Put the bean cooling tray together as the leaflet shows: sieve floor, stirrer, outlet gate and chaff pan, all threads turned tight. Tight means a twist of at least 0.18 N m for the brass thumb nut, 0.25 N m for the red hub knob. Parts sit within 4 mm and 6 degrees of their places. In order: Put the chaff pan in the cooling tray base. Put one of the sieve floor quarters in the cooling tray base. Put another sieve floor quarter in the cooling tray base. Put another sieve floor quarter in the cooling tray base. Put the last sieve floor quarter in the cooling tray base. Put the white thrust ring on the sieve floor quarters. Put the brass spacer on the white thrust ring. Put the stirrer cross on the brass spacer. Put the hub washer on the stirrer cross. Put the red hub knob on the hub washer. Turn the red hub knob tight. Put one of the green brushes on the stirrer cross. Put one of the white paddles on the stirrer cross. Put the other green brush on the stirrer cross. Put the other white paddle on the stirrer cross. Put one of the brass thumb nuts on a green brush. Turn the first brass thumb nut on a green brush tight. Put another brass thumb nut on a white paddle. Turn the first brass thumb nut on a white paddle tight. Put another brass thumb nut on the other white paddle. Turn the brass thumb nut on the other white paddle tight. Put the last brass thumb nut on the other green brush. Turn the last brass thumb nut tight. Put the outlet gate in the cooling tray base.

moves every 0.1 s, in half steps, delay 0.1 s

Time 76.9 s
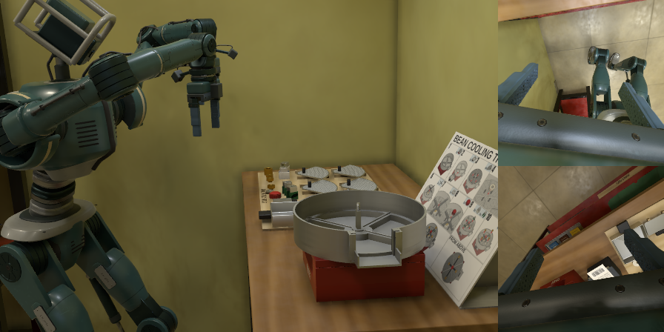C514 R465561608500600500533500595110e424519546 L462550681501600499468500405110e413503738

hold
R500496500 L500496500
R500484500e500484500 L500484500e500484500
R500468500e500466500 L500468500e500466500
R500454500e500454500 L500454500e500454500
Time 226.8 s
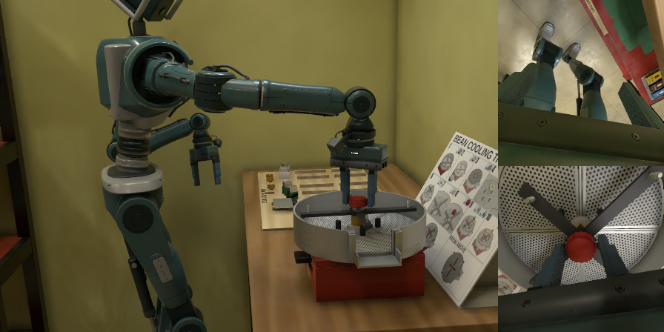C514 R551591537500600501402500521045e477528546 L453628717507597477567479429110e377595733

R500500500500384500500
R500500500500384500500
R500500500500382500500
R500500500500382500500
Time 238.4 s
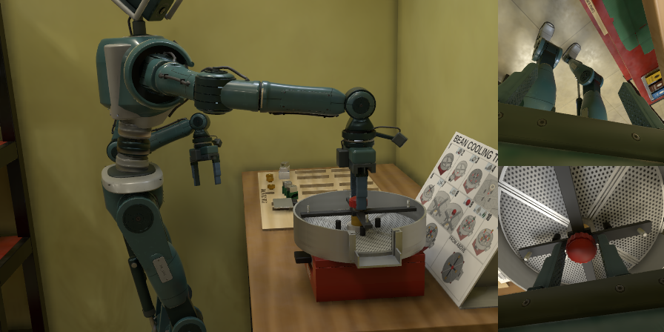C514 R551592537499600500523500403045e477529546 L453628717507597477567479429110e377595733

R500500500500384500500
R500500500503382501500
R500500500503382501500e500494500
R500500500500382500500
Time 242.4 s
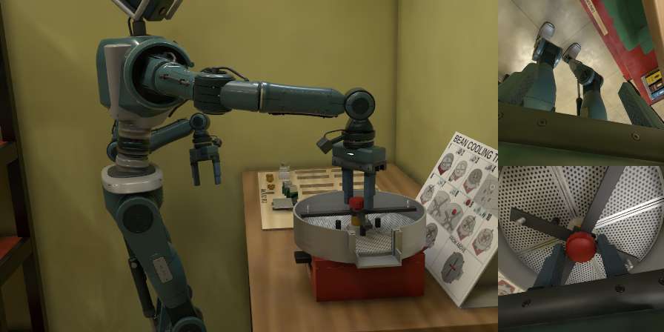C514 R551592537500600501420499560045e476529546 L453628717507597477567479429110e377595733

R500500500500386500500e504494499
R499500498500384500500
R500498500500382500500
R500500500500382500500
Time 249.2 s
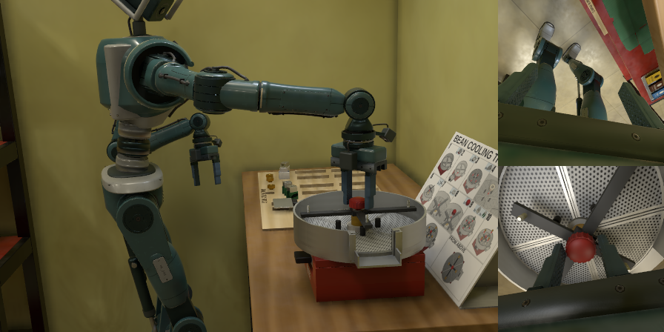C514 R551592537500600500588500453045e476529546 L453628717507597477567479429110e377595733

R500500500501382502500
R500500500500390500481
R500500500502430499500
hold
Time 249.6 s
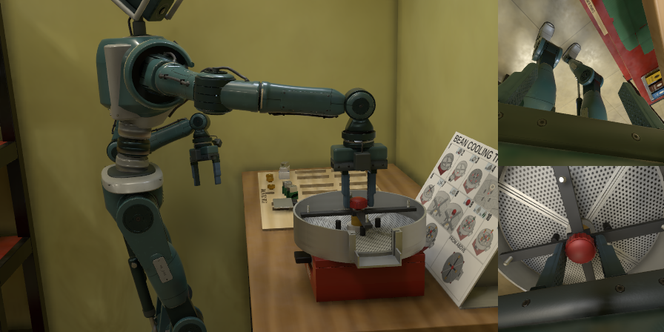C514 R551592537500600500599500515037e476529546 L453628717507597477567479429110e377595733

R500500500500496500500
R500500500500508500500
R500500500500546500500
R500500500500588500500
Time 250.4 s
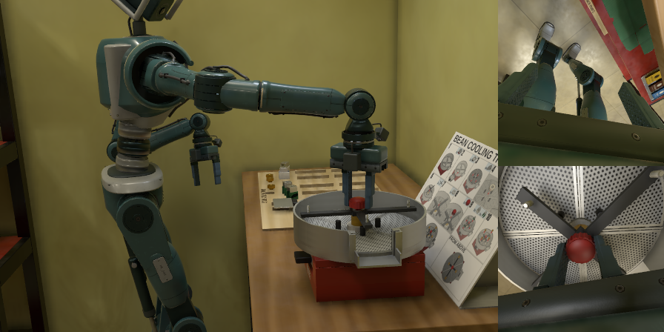C514 R551592537500600501571501430036e477528546 L453628717507597477567479429110e377595733

R500500500498612501500
R500500500498612501500
R500500500498612501500
R500500500498614501500
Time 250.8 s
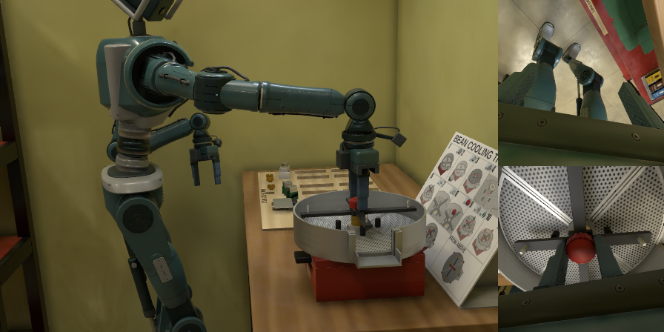C514 R551592536500600501487501401036e477529546 L453628717507597477567479429110e377595733

R500500500498614501500
R500500500498612501500
R500500500498612501500
R500500500498614501500
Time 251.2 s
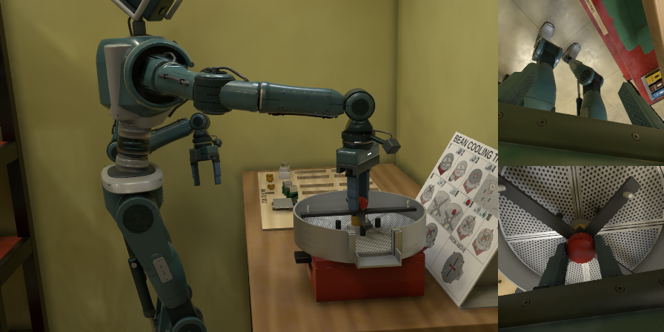C514 R551592536501600501425501433036e476529545 L453628717507597477567479429110e377595733

R501500502498614501500
R501500502499606503500e505494502
R501500502499576503500
R501500502499544503500
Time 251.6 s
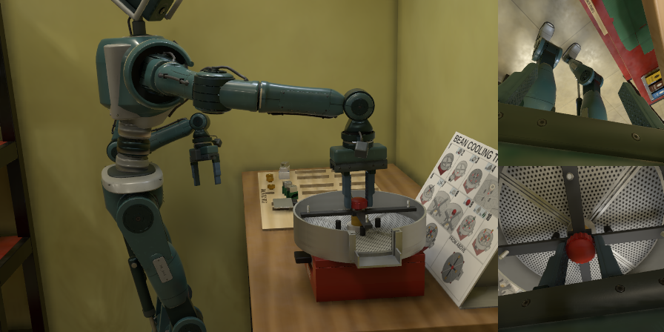C514 R551592536501600501400501499036e476528545 L453627717507597477567479429110e377595733

R501500502499526503500
R501500502499522503500
R501500502499522503500
R501500502499522503500
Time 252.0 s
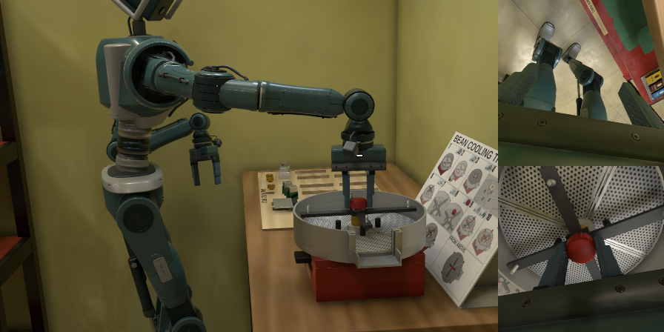C514 R551592536501600500402500519036e476528545 L453628717507597477567479429110e377595733

R501500502501522502500
R501500502501522502500
R501500502501524502500
R501500502501522502500
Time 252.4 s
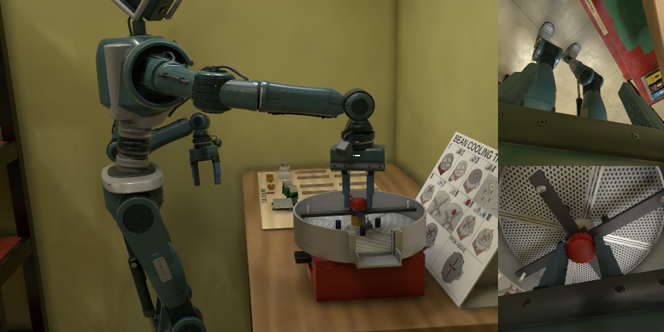C514 R551593536500600500406500534036e476528545 L453627717507597477567479429110e377595733

R501500502501518502500
R501500502501512502500
R501500502501510502500
R501500502501510502500
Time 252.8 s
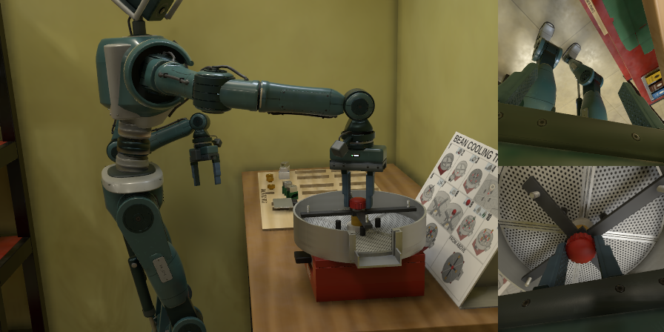C514 R551593536500600500409500542036e476528545 L453627717507597477567479429110e377595733

R500500500500500500500
hold
hold
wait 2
R500500500500498500510
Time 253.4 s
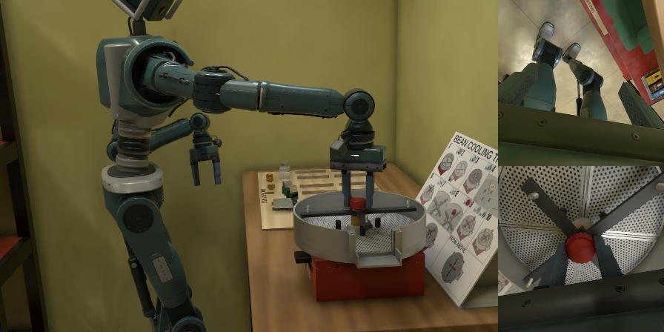C514 R551593536500600500409500542036e476528545 L453628717507597477567479429110e377595733

hold
hold
hold
hold
R500500500
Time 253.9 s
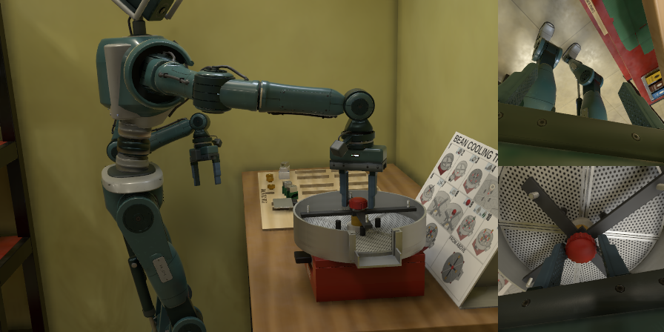C514 R551593536500600500409500541046e476528545 L453628717507597477567479429110e377595733

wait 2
R500478500
R498454507500496500500
R494442539500474500500
R485448577500450500497
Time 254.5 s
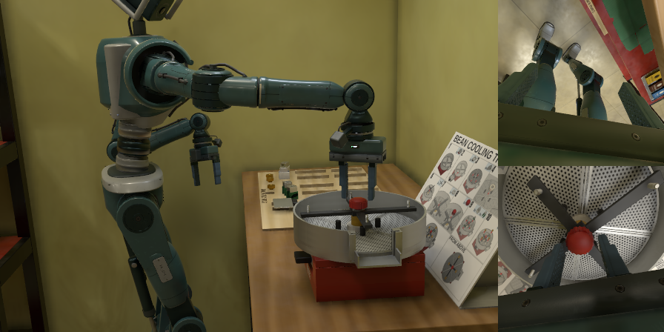C514 R550583542501600500404501529046e475526544 L453628717507597477567479429110e377595733

R480474607501442502500
R477502621501444502500
R476518630501446502500
R477522632501448502500
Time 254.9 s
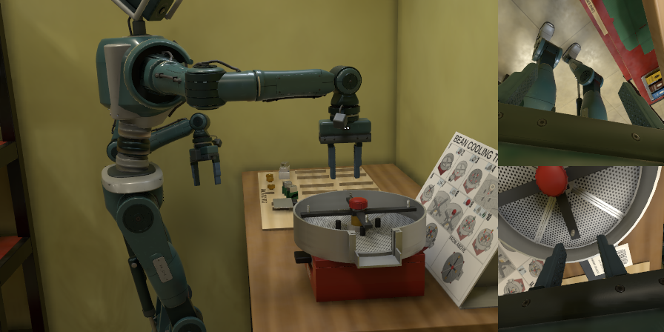C514 R545583567500600499401500489043e473526543 L453628717507597477567479429110e377595733

R476524630503450501500
R476524630502450499497
R476524628500450500500
R476522630501450502500e547514531
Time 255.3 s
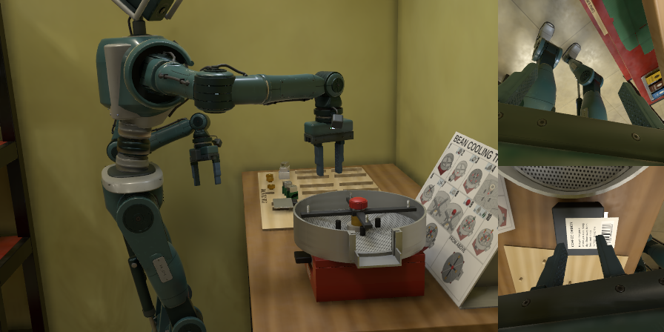C514 R540588591501600499409500458040e479529547 L453627717507597477567479429110e377595733

R476524630501450502500e555514541
R478522629502450499500
R476522628502450499500
R476522628501450502497
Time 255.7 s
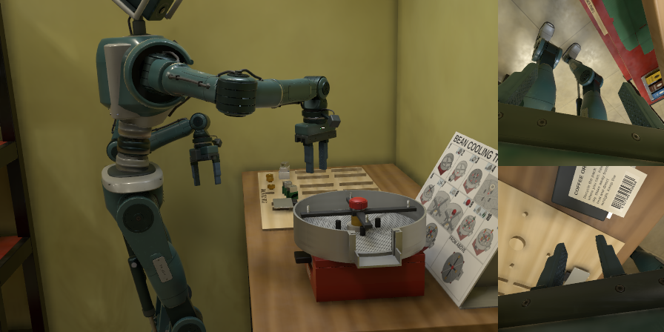C514 R535592618500600500431500428040e491533557 L453628717507597477567479429110e377594733

R476522630501450502500
R476522628500450500500
R474522629500450500500e556522592
R476522630502450499500e551520600
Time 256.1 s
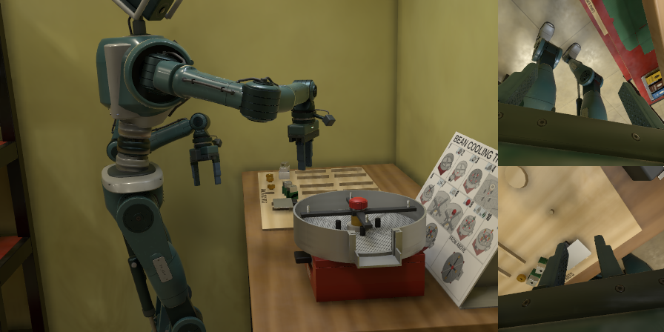C514 R529597645500600499461499408037e504539575 L453628717507597477567479429110e377595733

R478522629502450499500e544516605
R476522628500450500497
R477522625500452500500
R478524623502452499500
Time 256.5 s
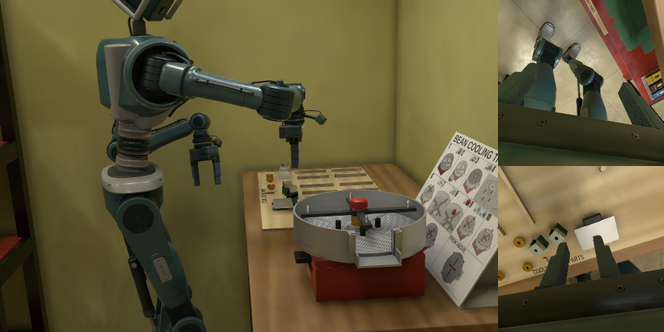C514 R524602676500600499501499400034e511542599 L453628717507597477567479429110e377595733

R480534611502456499500
R481544594502464499500
R488550563502476499500
R494548533500488500500
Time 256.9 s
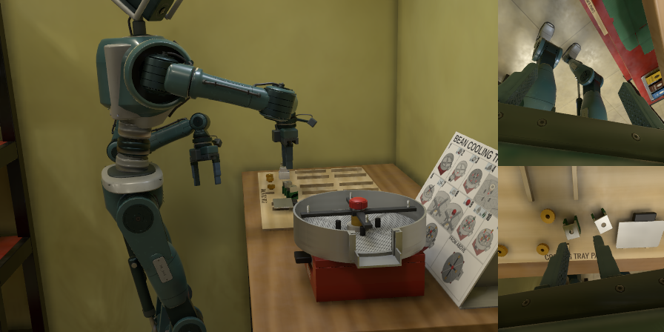C514 R520611693500600500524500403034e511547618 L453628717507597477567479429110e377595733

R498530512500496500500
R501510502
hold
hold
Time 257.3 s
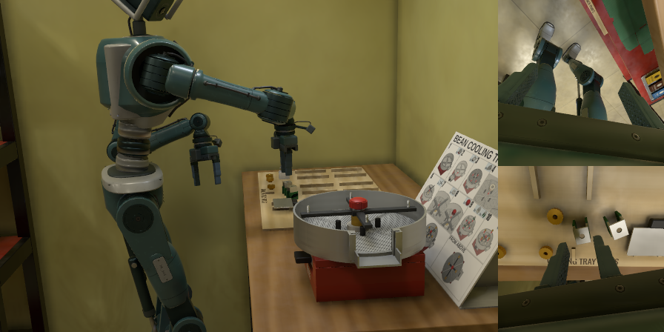C514 R520614694500600500525500403034e511548620 L453628717507597477567479429110e377595733

R499522498
R501542497
R501550497
R502542499
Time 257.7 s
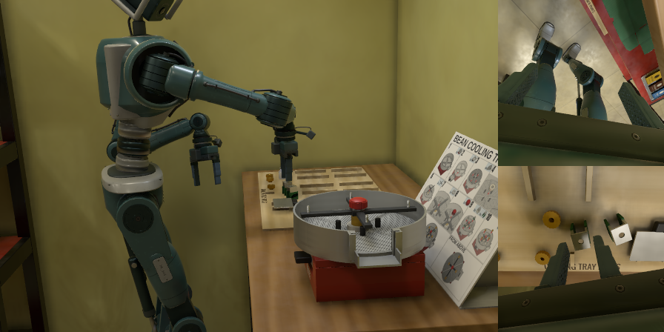C514 R521621693500600500525500403034e509552620 L453628717507597477567479429110e377595733

R500526500
hold
hold
R498500501502500499477
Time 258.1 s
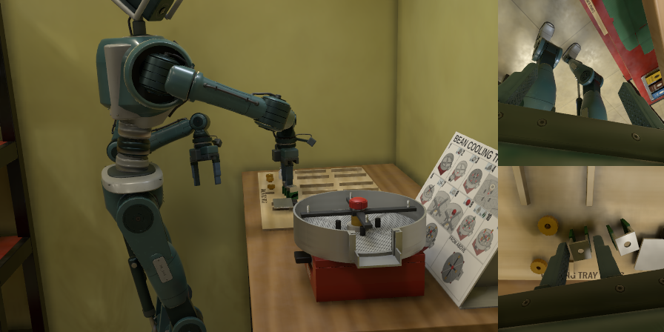C514 R521624693500600500525500403034e509553621 L453628717507597477567479429110e377595733

hold
R500500500500500500500
hold
hold
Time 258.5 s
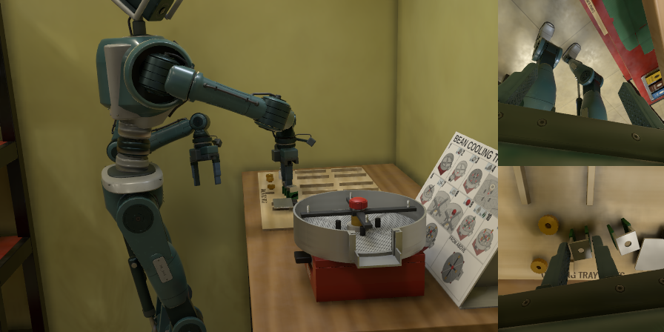C514 R520624693500600500525500403023e509553620 L453628717507597477567479429110e377595733

hold
hold
hold
R499476498
R500450494
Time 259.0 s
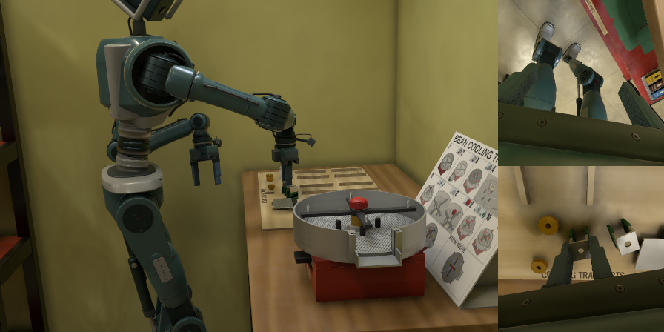C514 R520621693500600500525500403023e509553620 L453628717507597477567479429110e377595733

R502422473500504500500
R502410445500506500500
R502418413500506500500
R501440388498506501500
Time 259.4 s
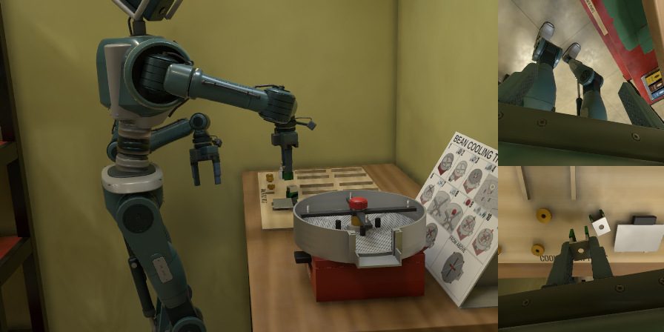C514 R521604680501600501522500402023e512545607 L453628717507597477567479429110e377595733

R501460373
R502470370499504503500
R501474368499504503500
R501474368499506503500
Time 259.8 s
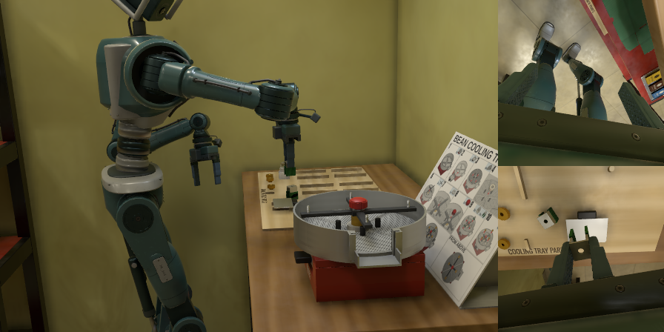C514 R521598653500600500519500402023e507540582 L453628717507597477567479429110e377595733

R503474367500506500500e441462384
R503474366
R501474368498504501500
R501474368499506503500
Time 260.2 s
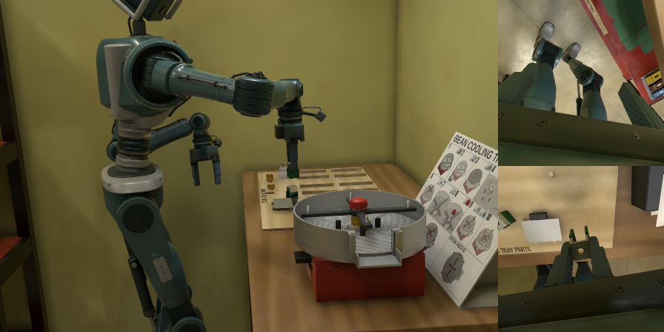C514 R522593628500600500516500401023e493532558 L453628717507597477567479429110e377595733

R502476370
R500474371500504500500
R500474369498504501500
R502474370498506501500
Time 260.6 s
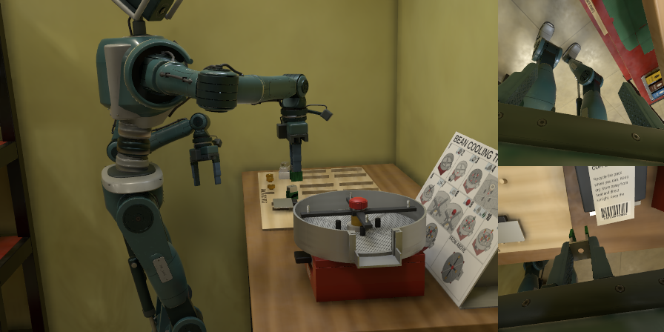C514 R522587597500600500512500401023e473526544 L453628717507597477567479429110e377595733

R502474370
R502474370500504500500
R501472368500506500500
R502474370498506501500
